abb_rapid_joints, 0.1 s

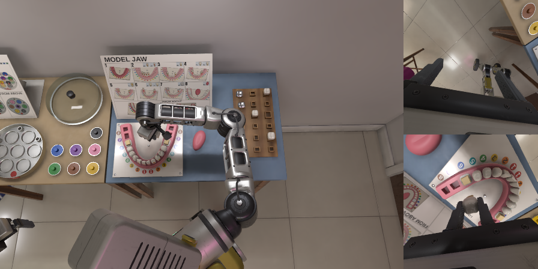R joints 73 37 -68 94 -103 103 29, 475 -175 115, -1 0 -100, -40 91 0, 28. L joints -24 125 26 97 121 -84 21, 414 375 259, 0 0 -100, 0 -100 0, 110. Torso joints 417. Base. Camera 60 -99 1207, 26 -19 -95, -61 -79 -1
T_ROB_R: MoveAbsJ [73.0,37.1,-67.5,93.9,-102.5,102.9,28.9], vmax, fine, tool0;
T_ROB_R: g_MoveTo 28.1;
T_ROB_L: MoveAbsJ [-23.8,125.1,26.0,97.2,121.3,-84.2,20.7], vmax, fine, tool0;
T_ROB_L: g_MoveTo 110.0;
Set_torso [416.9];
Set_base [0.0,0.0,0.0];

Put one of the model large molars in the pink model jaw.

T_ROB_R: MoveAbsJ [75.4,24.8,-68.1,78.5,-106.5,102.3,47.5], vmax, fine, tool0;
T_ROB_R: g_MoveTo 18.1;
T_ROB_L: MoveAbsJ [-23.8,125.1,26.0,97.1,121.3,-84.2,20.7], vmax, fine, tool0;
Set_base [-0.2,0.0,0.0];
